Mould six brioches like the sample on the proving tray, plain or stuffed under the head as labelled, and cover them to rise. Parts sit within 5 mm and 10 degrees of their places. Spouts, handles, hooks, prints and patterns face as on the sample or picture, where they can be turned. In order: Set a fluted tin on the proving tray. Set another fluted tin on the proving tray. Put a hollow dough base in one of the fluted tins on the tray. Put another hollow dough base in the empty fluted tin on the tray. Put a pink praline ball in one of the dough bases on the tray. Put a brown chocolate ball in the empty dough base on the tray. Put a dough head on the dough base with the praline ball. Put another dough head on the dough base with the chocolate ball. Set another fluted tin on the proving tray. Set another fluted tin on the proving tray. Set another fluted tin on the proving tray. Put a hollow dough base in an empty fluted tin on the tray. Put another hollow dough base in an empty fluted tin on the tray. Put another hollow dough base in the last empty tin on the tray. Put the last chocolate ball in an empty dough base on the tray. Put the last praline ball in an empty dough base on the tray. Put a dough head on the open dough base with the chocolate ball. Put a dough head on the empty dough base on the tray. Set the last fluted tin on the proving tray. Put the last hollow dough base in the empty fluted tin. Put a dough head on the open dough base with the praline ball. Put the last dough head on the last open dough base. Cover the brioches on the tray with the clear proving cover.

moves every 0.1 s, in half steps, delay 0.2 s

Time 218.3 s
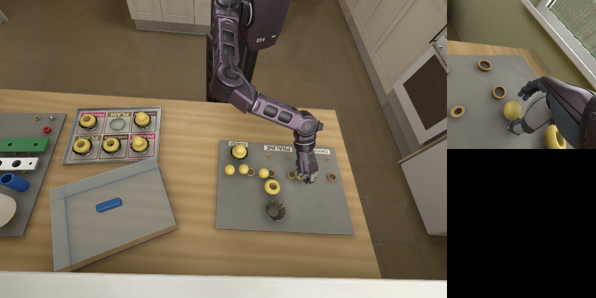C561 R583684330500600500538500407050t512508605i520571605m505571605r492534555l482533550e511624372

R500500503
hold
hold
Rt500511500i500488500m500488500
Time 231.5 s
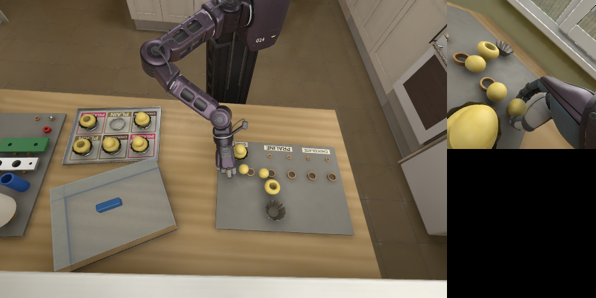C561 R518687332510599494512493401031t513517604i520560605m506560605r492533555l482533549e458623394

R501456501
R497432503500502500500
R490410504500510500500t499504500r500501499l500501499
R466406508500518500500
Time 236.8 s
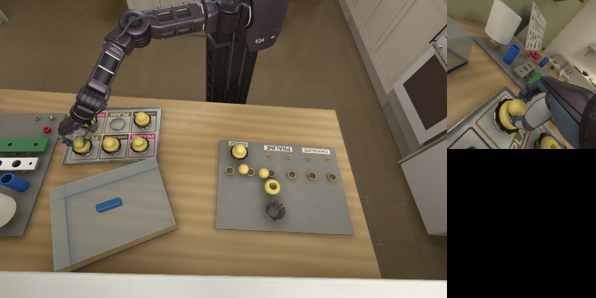C561 R385680351494599490404492474027t511518604i520558606m505558605r492535551l482534546e439618421

R503496500t500503500i500499500m500499500
Rt501500500i500499500m500499500
Rt500498500i500502500m500502500
R503494500t500496500i500504500m500504500
R504468501t500490500i500512500m500512500r500500501l500500501
R508442500t501479500i500522500m500522500r500499502
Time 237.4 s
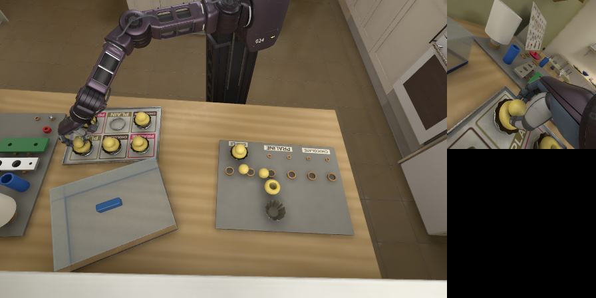C561 R385679351494599490404492474030t512516605i520559606m505559606r492535551l482534546e439618421

R538432491500496500500t501480500i500523499m500523499r500499503
R571438478499490499500t501486499i500515499l500500501
R598460469499486499500r500500503l501499503
R609482466500484500500
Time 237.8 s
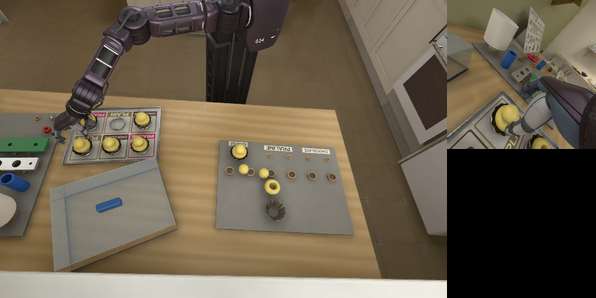C561 R388671351494599490404492474068t512499605i520580606m505579606r492534553l482534547e438616424

R615496463500484500500t500499500e502506490
R616500462499484499500
R616500462500484497500
R614500465500484497500
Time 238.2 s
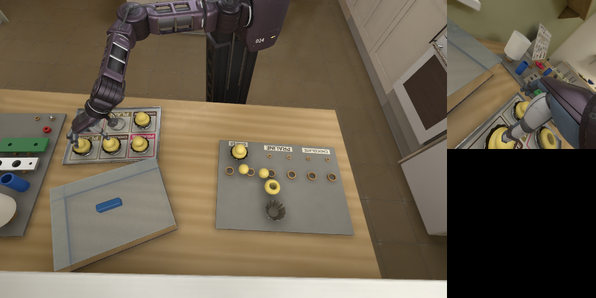C561 R411666343496599488408492463080t512493604i520586605m505586605r492534555l482533550e438616425

R615500463501486499500
R615500463499486499500
R615500463500484497500
R611498465500484497500
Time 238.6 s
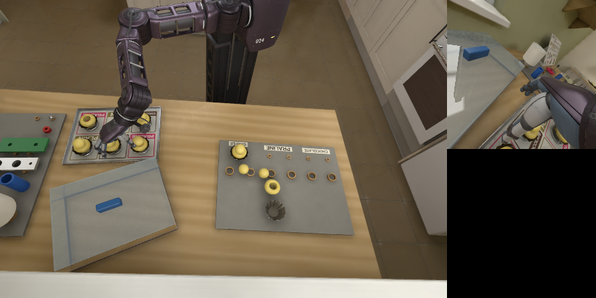C561 R433666336498599488412493454080t512493604i520586605m505586605r492534556l482533550e441617418

R589498471500488500500
R564500480500492500500
R550500485499494499500
R545500486500494497500
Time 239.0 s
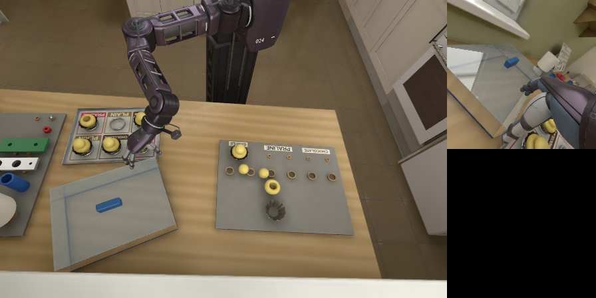C561 R452666330500599488416493446080t512493604i520586605m505586605r492534556l482533550e445618410

R550500485500492500500e514502475
R574498478500490500500
R597498470500488500500
R611496465500486500500
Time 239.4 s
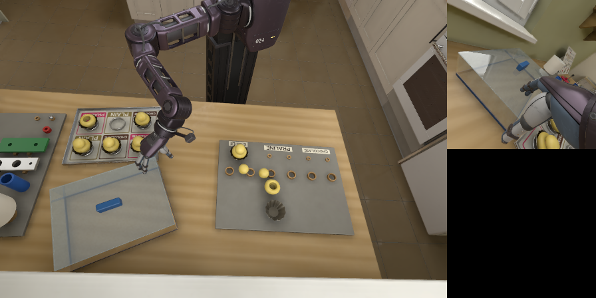C561 R460666327501599488418494443080t512493604i520586605m505586605r492534556l482533550e447619407

R612494463500486500500
R612500466499486499500e564468440
R614500465499484499500e569468441
R614496465499484499500e576470443
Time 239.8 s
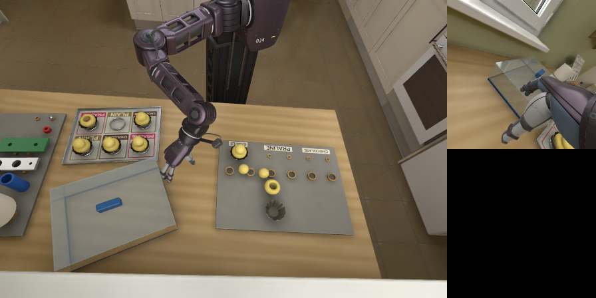C561 R483666320503599488425494435080t512493604i520586605m505586605r492534556l482533550e459614392

R615498466500484497500e580474447
R614498465500486497500
R614498465499484499500
R615500466499484499500
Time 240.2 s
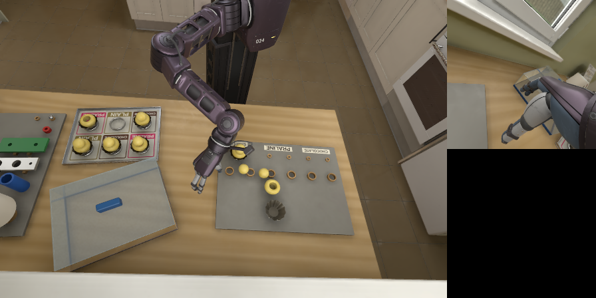C561 R505666312505599488432494427080t512493604i520586605m505586605r492534556l482533550e475608382

R614500467499484499500
R615498466499486499500
R612498466499486499500
R612502466499484499500
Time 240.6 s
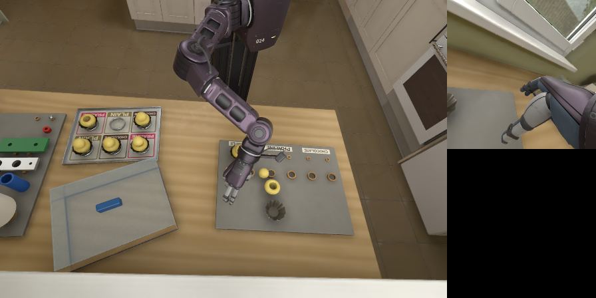C561 R528666305507599488440495420080t512493604i520586605m505586605r492534556l482533550e493609375

R608510467499484499500
R589530474499488499500
R561550482
R531556492499498499500
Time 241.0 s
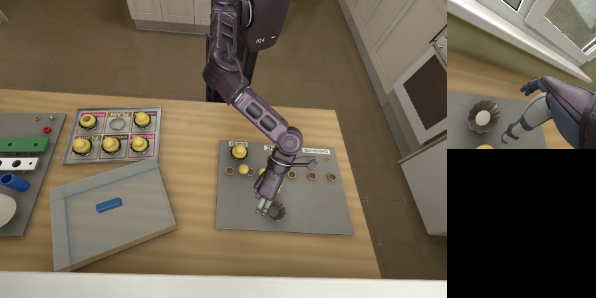C561 R550667298509599489448495415080t512493604i520586605m505586605r492534556l482533550e514613372

R511546497
R501526501
hold
hold
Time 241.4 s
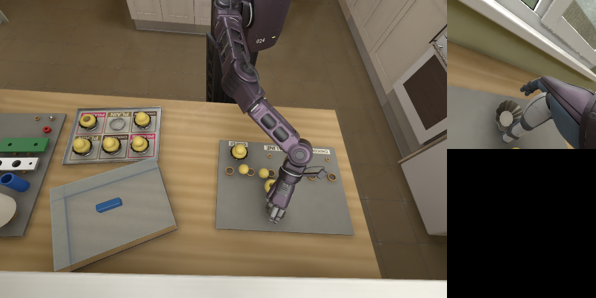C561 R555678296510599489449495414080t512493604i520586605m505586605r492534556l482533550e520620373

hold
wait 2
R497496506
hold
hold
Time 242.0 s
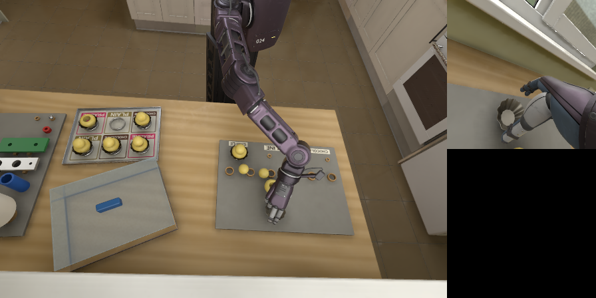C561 R555678296510599489449495414080t512493604i520586605m505586605r492534556l482533550e520620373

hold
hold
R500518503
R500536503
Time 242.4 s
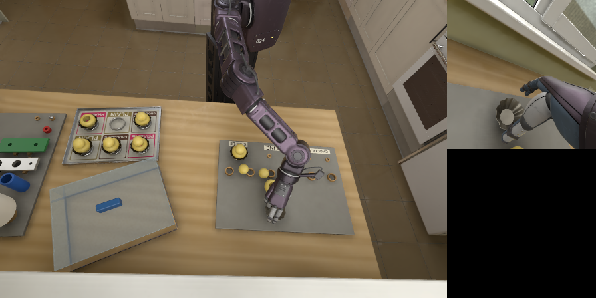C561 R555678296510599489449495414080t512493604i520586605m505586605r492534556l482533550e519619373

R500544503
R501538501
R501524501
hold
